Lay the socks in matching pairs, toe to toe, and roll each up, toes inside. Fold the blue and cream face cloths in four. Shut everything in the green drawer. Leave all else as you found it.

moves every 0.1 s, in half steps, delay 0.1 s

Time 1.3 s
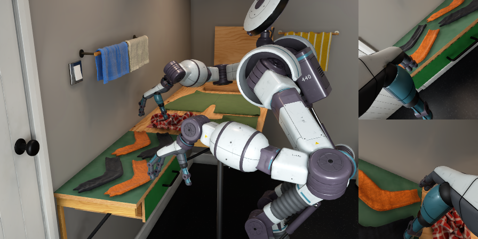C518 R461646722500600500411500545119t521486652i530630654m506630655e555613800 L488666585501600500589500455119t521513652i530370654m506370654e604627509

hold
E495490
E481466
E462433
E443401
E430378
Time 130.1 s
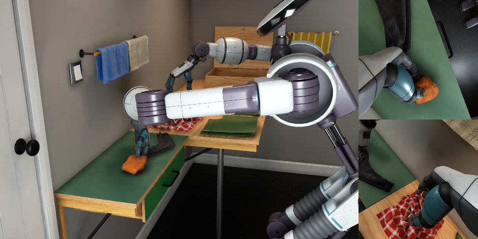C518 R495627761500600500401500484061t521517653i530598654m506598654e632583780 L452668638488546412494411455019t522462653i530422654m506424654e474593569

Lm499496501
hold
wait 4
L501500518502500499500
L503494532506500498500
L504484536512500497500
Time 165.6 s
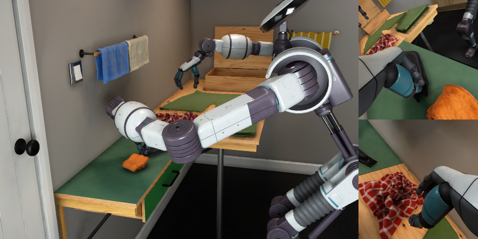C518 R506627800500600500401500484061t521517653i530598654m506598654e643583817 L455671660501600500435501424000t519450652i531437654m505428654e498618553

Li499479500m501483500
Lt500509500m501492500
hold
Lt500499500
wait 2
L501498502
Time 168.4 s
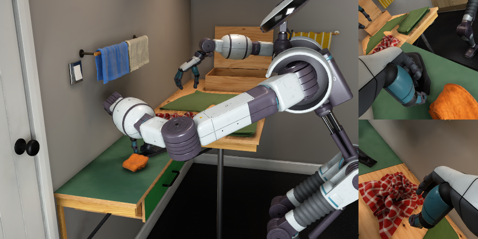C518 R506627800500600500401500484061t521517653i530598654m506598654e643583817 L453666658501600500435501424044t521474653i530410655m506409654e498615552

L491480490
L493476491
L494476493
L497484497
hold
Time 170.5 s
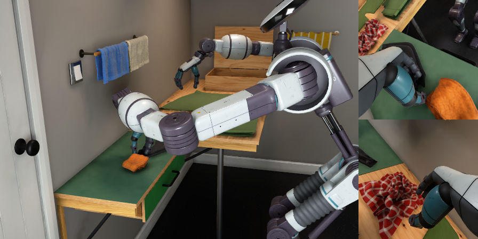C518 R506627799500600500401500484061t521517653i530598654m506598654e643583817 L452669655485597482437476426044t521474653i530410655m506409654e496611553

Li500509500m500486501
hold
Li500508500m500486500
Lm500491499
hold
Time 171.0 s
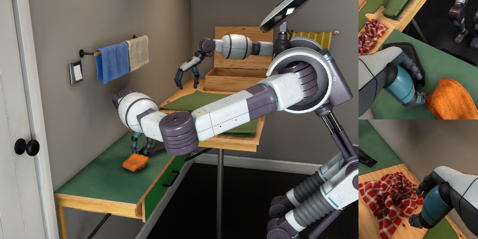C518 R506627800500600500401500484061t521517653i530598654m506598654e643583817 L452669656485597482437476426047t521475653i530419655m506395655e496611553

hold
hold
Lm500499500
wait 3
L500488500503500497500
L500476500509500493500
L500472500512500490500
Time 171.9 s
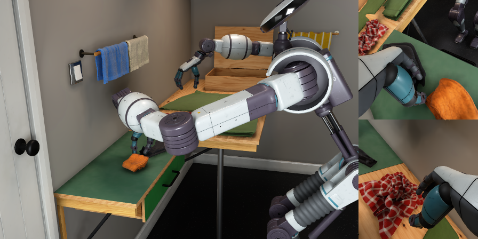C518 R506627800500600500401500484061t521517653i530598654m506598654e643583817 L452668656486597483436478426049t521475653i530420655m506390654e496611553

L502476499513500488500
L501478502513500488500e502498493
L503480503511500489500
L504482505512500490500
L504488505510500491500
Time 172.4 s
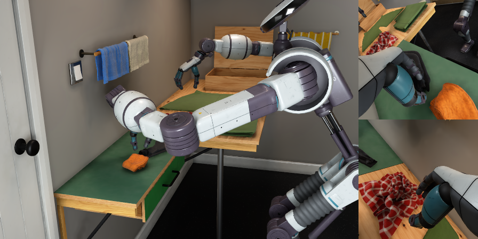C518 R506627800500600500401500484061t521517653i530598654m506598654e643583817 L453660657496600496435494424049t521475653i530420655m506390654e497611551

L502494501507500494500
hold
hold
L501500502
hold
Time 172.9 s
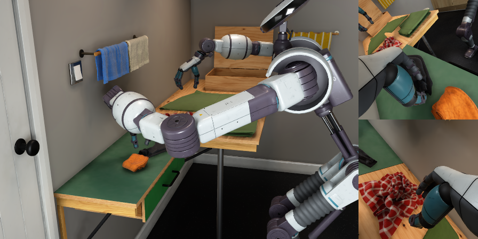C518 R506627800500600500401500484061t521517653i530598654m506598654e643583817 L453659657500600500435500424049t521475653i530420655m506390654e497612551

hold
hold
L508508514i500490500m500503500
L514516527m500507500
L513522525m500510500
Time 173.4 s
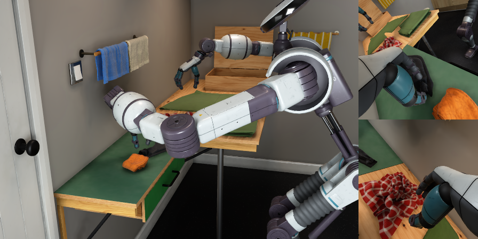C518 R506627799500600500401500484061t521517653i530598654m506598654e643583817 L455660660500600500435500424051t521475653i530415655m506391654e497612551

L509522516m500511500
L505524509m500511500
L503528503t500499500i500501500m500499500
L500532500t501492499i500506499m500499500
L500532500t500500499i499500500m500502500e504506499
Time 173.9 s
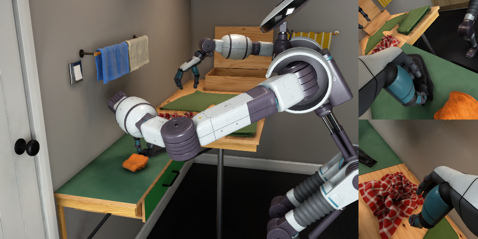C518 R506627799500600500401500484061t521517653i530598654m506598654e643583817 L456667663500600500435500424047t521474653i530410655m506403654e497616554

L500524500t500501500i500499500
L499516498m500505500
Li501500500m500501500
L500502500t500495500i500504500m500501500
Lt501490499i500507499m500502500
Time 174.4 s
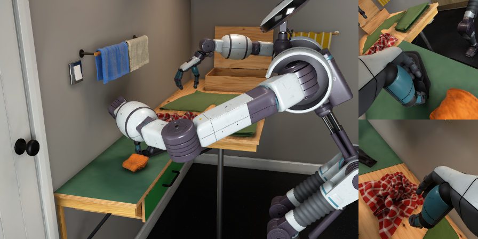C518 R506627800500600500401500484061t521517653i530598654m506598654e643583817 L456672663500600500435500424043t521473653i530411655m506407654e498618554

Li500507499
Lt500495499m500503499
Lt500499500m500502500
Lt499502500
L498502501t499503501i500499501
L498504501
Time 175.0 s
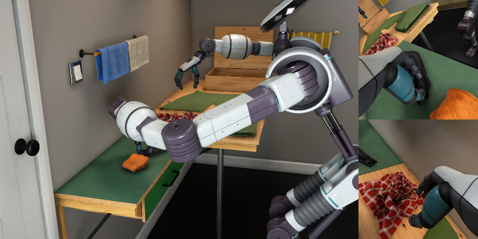C518 R506627800500600500401500484061t521517653i530598654m506598654e643583817 L456672663500600500435500424031t522466652i530418654m506410654e498618554

L500506500
L500508500i500501500m500501500
L500508500
L500508500
L499508498
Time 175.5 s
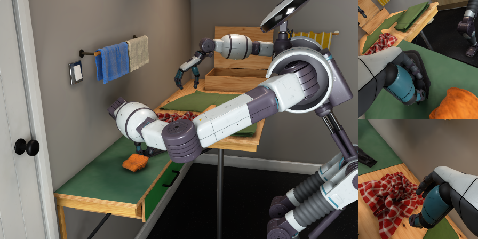C518 R506627800500600500401500484061t521517653i530598654m506598654e643583817 L456673663500600500435500424033t521468653i530418654m506411654e498618554

L499508498
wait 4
Lt500494499i500503500m500502500
Lt501483496i499510498m500506499
Lt503472491i499518494m500510497
Lt503470489i499520493m500512497
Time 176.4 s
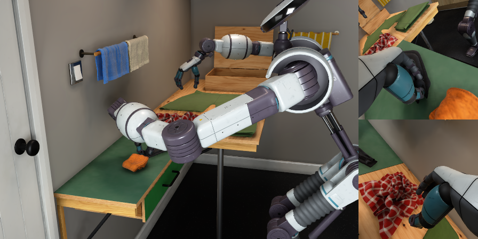C518 R506627800500600500401500484061t521517653i530598654m506598654e643583817 L456673663500600500435500424018t522458651i530424653m506415653e498618554

L499508498i500515495m500509498
Li500515495m500506499
L500506500t503481492i500516494m500504499
Lt503480492i500518494m500504499
Lt503479492m500505500
L499508498i499519493m500505499
Lt503478491i499520493m500505499
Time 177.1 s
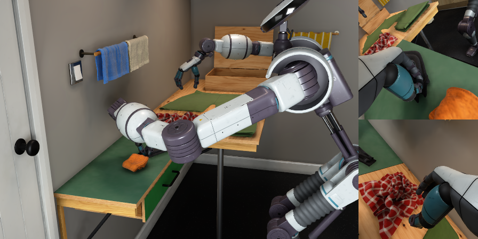C518 R506627800500600500401500484061t521517653i530598654m506598654e643583817 L456674663500600500435500424001t522449649i530428653m506426652e498618554

Lt503477490i499521492m500505498
hold
Lt504476489i499522491m501505498
hold
L500508500
Lt504475489m500505498
hold
hold
Lm500505498
Lt503474489i499522491
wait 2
Li497523490m501506498
Lt503474488
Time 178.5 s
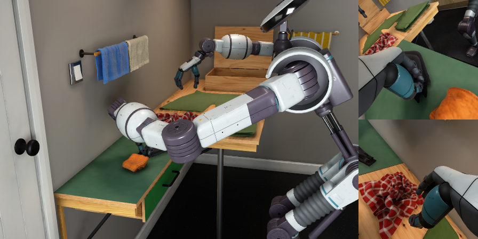C518 R506627800500600500401500484061t521517653i530598654m506598654e643583817 L456673663500600500435500424000t522448651i532429654m506429652e498618554

L500500500
L500498500497500503500
L502498501495500505500
L505490503491500507500
L505482505490500509500
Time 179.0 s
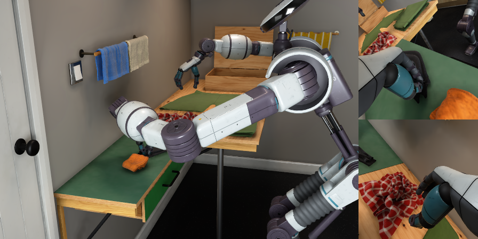C518 R506627800500600500401500484061t521517653i530598654m506598654e643583817 L456673663498600497435496424000t521448651i529429654m506429652e498618554

L507480509488500510500
L507482509485500513500
L507484509483500513500
L507484509483498513500m500506498
L509490510485498513500
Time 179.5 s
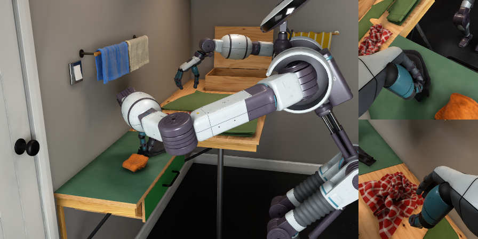C518 R506627800500600500401500484061t521517653i530598654m506598654e643583817 L458668664487598484436479426000t521449651i529429654m506429652e495612557

L507490509485500513500t505473488
L507496509483500513500i500524490
L504496507487498512500
L504500505493500506500e494486508
L502500499t504473488i492519492m500507498
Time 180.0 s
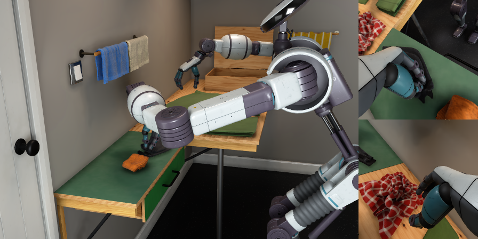C518 R506627800500600500401500484061t521517653i530598654m506598654e643583817 L459666666476593471441462429000t521447651i538434653m506429652e492608561

Lm500507497
Lm501508497
Li494521490m501509496
Lt507473487
hold
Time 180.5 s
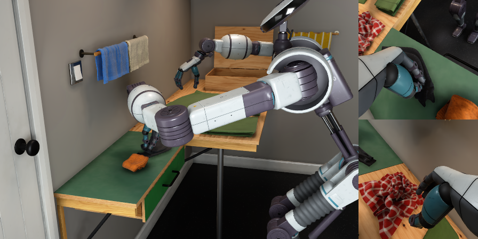C518 R506627800500600500401500484061t521517653i530598654m506598654e643583817 L459666666476593471440462429000t519447651i536434654m505429653e492607561

Li493520491
hold
L501498504497500503500
L507494509490500509500
L510492514483500515500i494521490
L513492515480498516500
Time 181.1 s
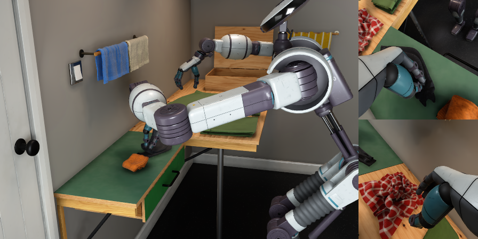C518 R506627799500600500401500484061t521517653i530598654m506598654e643583817 L459665666472590466442456431000t519447651i535434654m505429653e491606563

L513494517478498519500
L513496517476500519500i501523490
L515500517476500519500
L513504517476498519500
L513508517476498519500
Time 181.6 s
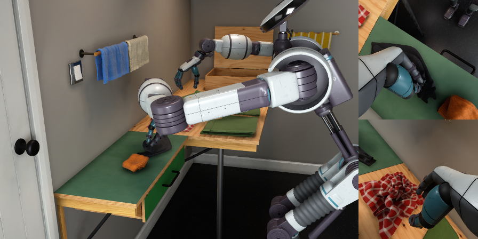C518 R506627800500600500401500484061t521517653i530598654m506598654e643583817 L463664670456572447454431444000t515447650i529433655m505427654e487601577

L513510517476498519500m501511495
L513512515478498519500
L513516515480500516500e494492554
L512518513481500514500
L509514510485500513500
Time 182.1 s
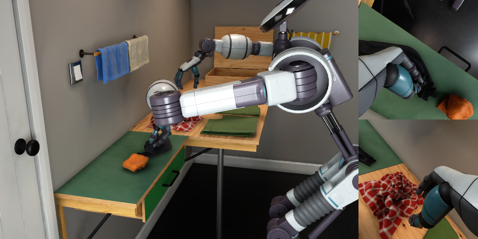C518 R506627800500600500401500484061t521517653i530598654m506598654e643583817 L465666673447554434466416458000t515447650i529433655m505427654e485600589

L506510507490500509500
hold
hold
hold
L500502500
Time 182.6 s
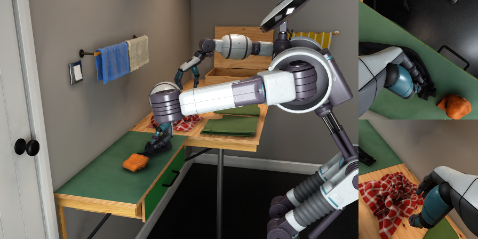C518 R506627799500600500401500484061t521517653i530598654m506598654e643583817 L466668674445547431471412463000t515447651i529433655m505427654e485600595

hold
hold
L500502500
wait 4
L500498500t509478491i500517492m501508496
L500496500t508496498i501503497m501501499
L500494500t507511502i501491500m501496500
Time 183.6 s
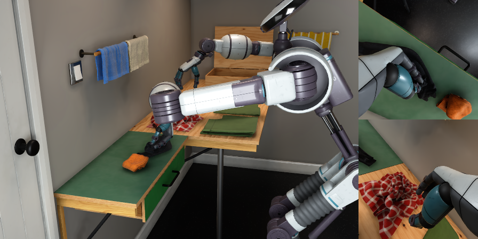C518 R506627800500600500401500484061t521517653i530598654m506598654e643583817 L466668674445547431471412463000t515448651i529433654m505427654e485600595

L500494500t507515503i501489501m500495501
Lt506516503i500488501m500495501
L500498500t502509501i500494500
Lt500502500i500499500m500499500
Lt499499500
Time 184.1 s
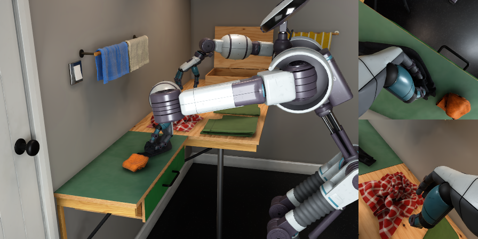C518 R506627800500600500401500484061t521517653i530598654m506598654e643583817 L466667674445547431471412463023t523464653i530420654m506421655e485599595

Lt499498500
Li500501500
hold
hold
L500498500
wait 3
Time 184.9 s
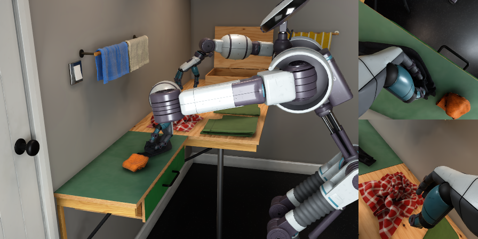C518 R506627800500600500401500484061t521517653i530598654m506598654e643583817 L466666674445547431471412463020t522462653i530422655m506422655e485599595

hold
L509498510501500498500e496480509
L516496520503500497500e495466518
L517492522509500493500e496476509
L515490517512500490500
L510486507515500487500
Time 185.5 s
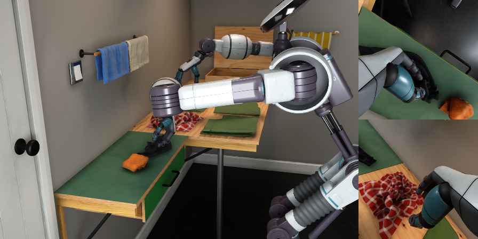C518 R506627800500600500401500484061t521517653i530598654m506598654e643583817 L470665679447553434467415459020t522462653i530422655m506422655e484595597

L505480505517500487500
L503476503517500487500
L501474502517500485500
L498474501515500487500
L499476498514500490500
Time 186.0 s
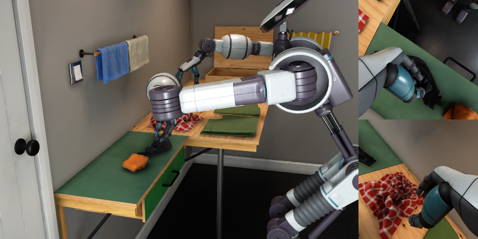C518 R506627800500600500401500484061t521517653i530598654m506598654e643583817 L471659680454569443457427447020t522462653i530422655m506421655e485595588

L499486498509500493500
hold
L500500500
hold
hold
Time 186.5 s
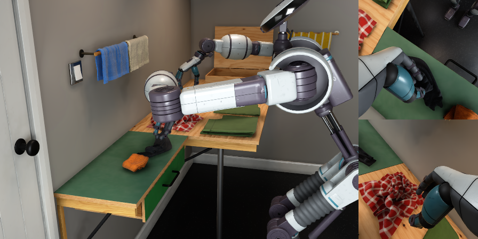C518 R506627800500600500401500484061t521517653i530598654m506598654e643583817 L471658680457572446455431444020t522462653i530422655m506421655e485595586

L492498492507500494500t500502500i500498500m500498500
L483498484513500488500t500505500i500495500m500495500
L478498479518502484500t500508500i500492500m500493500
L477498477520502484500m500494500
L475498476520500484500e511510449
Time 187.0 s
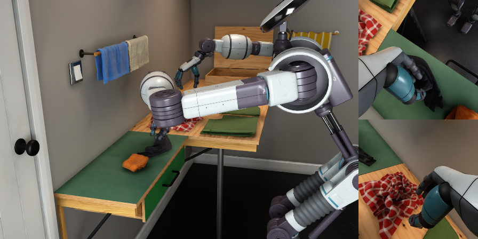C518 R506627799500600500401500484061t521517653i530598654m506598654e643583817 L467657677464582456447443436034t522469653i530415655m506415655e486598576

L475498476520500484500
L476498475520502484500
L476500475520502484500
L475500476520500484500
L476502474520500482500
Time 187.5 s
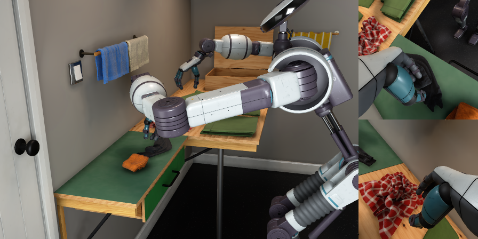C518 R506627800500600500401500484061t521517653i530598654m506598654e643583817 L461657671478594473440466428036t522470653i530414655m506414655e490602564

L475504472520502482500
L473510470520502484500
L473514470520502484500
L475520472518502484500
L484524480517500485500e512522484
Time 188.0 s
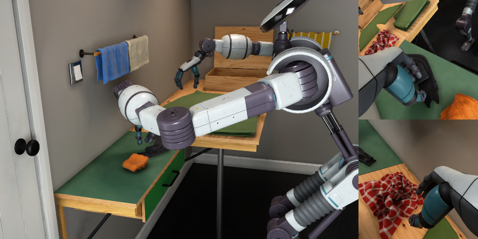C518 R506627799500600500401500484061t521517653i530598654m506598654e643583817 L455660664494600493435490425036t522470653i530414655m506414655e494609556

L490530488515500487500e509520489
L495536495509500493500
L498544499
L500536500
L500528500
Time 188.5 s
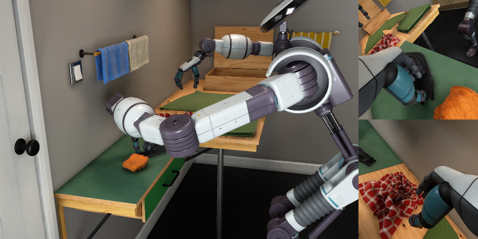C518 R506627800500600500401500484061t521517653i530598654m506598654e643583817 L454669663500600499435500424036t522470653i530414655m506414655e496614555

L500514500
hold
hold
hold
L500502500
L500506500
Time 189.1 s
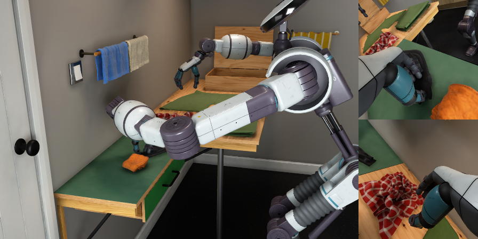C518 R506627800500600500401500484061t521517653i530598654m506598654e643583817 L454672663500600499435499424036t522470653i530414655m506414655e497615555

L500508500
L500506500
L500506500
L500506500
L500508500
